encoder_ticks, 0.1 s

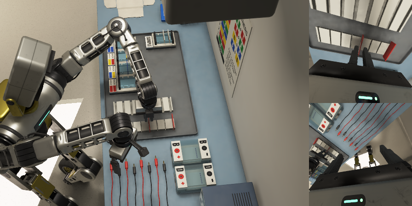R joints 137 1 -126 50 -35 100 -142, 490 -44 332, 0 0 -100, 0 -100 0, 110. L joints -52 129 44 107 -71 71 -16, 427 271 76, 0 0 -100, 86 51 0, 15. Torso joints 332. Base. Camera 834 -560 1559, -23 51 -83, 91 42 0
3606,2057,618,2615,1653,3185,437,110,1454,3517,2551,3264,1238,2851,1867,15,332,0,0,2048

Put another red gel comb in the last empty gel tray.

3605,2056,618,2613,1653,3186,436,110,1457,3529,2526,3264,1241,2821,1865,15,331,0,0,2048
